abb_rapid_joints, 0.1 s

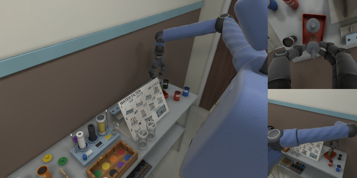R joints 107 57 -124 90 -70 9 51, 777 -548 1026, 0 0 -100, 33 94 0, 40, tips 0 -31 176, 15 31 178, -15 32 178. Torso joints 844. Base. Camera 51 558 1822, 54 -60 -58, -74 -68 2
MoveAbsJ [107.0,57.0,-124.2,90.1,-70.3,8.6,51.2], vmax, fine, tool0;
g_MoveTo 40.0;
Set_thumb [0.0,-31.0,176.0];
Set_index [15.2,31.2,177.7];
Set_middle [-15.2,31.8,178.2];
Set_torso [843.7];
Set_base [0.0,0.0,0.0];

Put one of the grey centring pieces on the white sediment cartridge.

MoveAbsJ [110.7,57.1,-123.6,90.9,-74.1,10.4,51.3], vmax, fine, tool0;
g_MoveTo 25.0;
Set_thumb [0.0,-23.7,174.1];
Set_index [15.2,25.9,176.3];
Set_middle [-15.2,24.7,176.0];
Set_torso [845.4];
Set_base [-0.1,-0.1,0.0];
